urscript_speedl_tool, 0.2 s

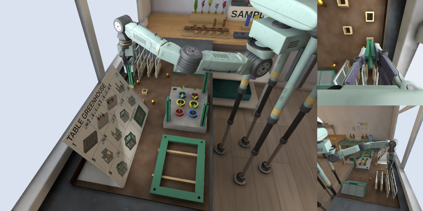R -177 611 942, 0 100 0, -98 0 20, 19. Base. Camera 750, -2 69 72, 100 2 0

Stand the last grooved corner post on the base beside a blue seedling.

speedl(in_tool([0.001, 0.000, -0.041, 0.00, 0.00, 0.00]), a=5)
rq_move(255)
set_base([0.000, 0.000, 0.00])
